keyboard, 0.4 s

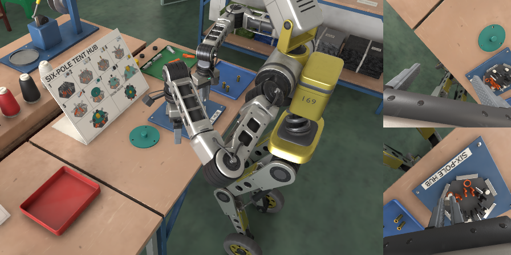R 86 892 1053, 4 100 -4, -80 1 -59, 12. L -22 757 746, 0 100 0, -14 0 99, 110. Base. Camera 997, 3 71 70, 100 -4 0

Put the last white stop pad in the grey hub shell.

R> a37 f34 s40 i2 e6 j1 x12
